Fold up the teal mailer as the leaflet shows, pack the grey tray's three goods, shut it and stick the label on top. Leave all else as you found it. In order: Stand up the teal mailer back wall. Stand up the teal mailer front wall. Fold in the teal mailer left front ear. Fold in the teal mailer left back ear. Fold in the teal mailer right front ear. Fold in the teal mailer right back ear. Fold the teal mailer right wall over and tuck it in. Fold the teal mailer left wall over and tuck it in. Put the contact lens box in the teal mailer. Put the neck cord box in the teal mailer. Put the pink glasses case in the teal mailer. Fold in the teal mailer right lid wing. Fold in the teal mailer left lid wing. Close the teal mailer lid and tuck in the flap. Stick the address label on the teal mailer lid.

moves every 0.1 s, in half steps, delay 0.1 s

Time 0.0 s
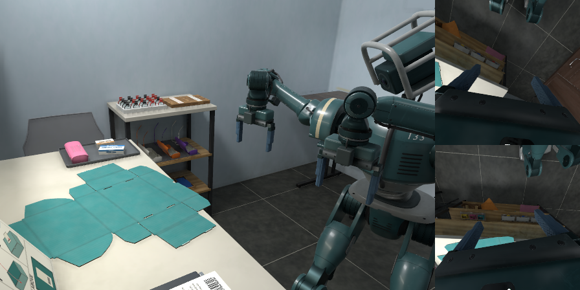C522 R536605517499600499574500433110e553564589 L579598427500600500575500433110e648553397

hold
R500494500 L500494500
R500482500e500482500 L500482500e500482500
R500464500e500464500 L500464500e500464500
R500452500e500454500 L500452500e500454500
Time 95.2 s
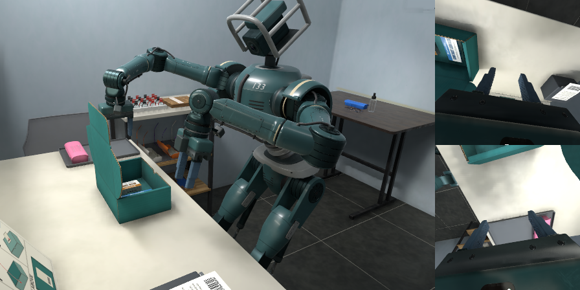C522 R411611547493599511415500447085e442550611 L484605449478597487552500414051e564570431

R384506559
R386506555502498501500
R396506550
R406504544
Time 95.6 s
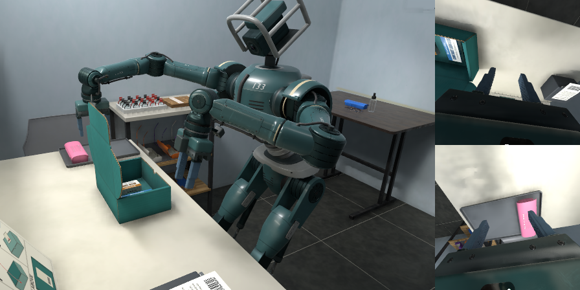C522 R384613561494599512416501447085e440556606 L483605449478597487552500414051e564570431

R413512541499498506500
R420530536497498512500
R439538529497498512500
R468524514
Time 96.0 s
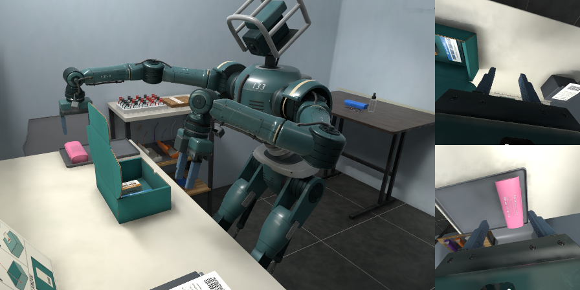C522 R368616569490599511416498446085e440561599 L484605449478597487552500414051e564570431

R490506501
R498498496
hold
hold
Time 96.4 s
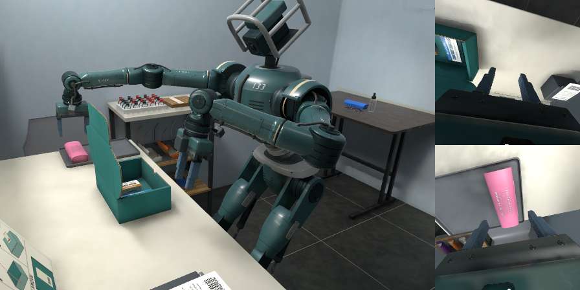C522 R364618571487599510416495445085e440564596 L484605449478597487552500414051e564570431

hold
R506538501501500498491
R511574502500500496500
R508576502
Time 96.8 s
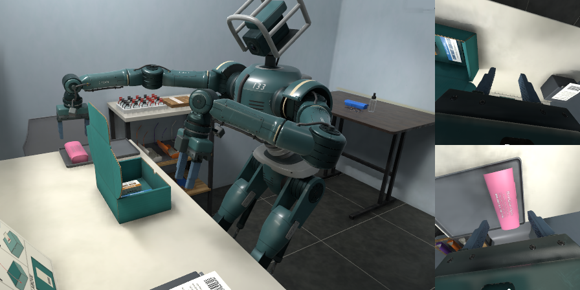C522 R365624571488599511416496445079e439565596 L484605449478597487552500414051e564570431

R503550499
R501534498
R500534500
R500536500
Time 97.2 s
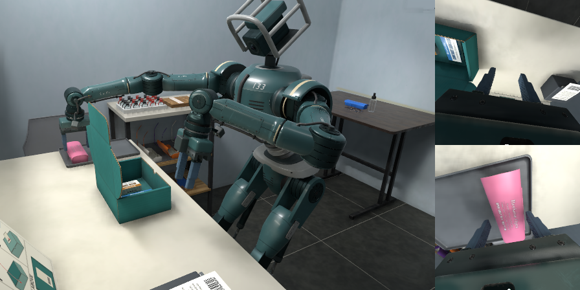C522 R366634571489599511416497446076e439571596 L484605449478597487552500414051e564570431

R500534500499500502500
R500520500
R500506500499500502470
R497500498501500503500
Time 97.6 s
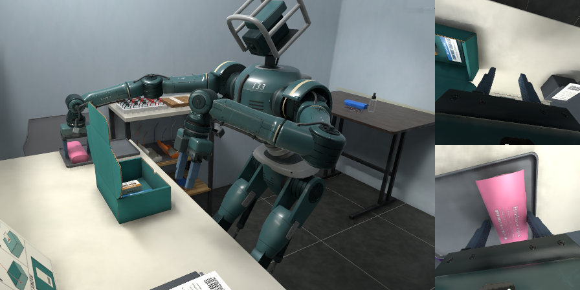C522 R365640571488599510416496446076e439574596 L483605449478597487552500414051e564570431

R493500496500500504500
R495500497
hold
R498500499500500500490
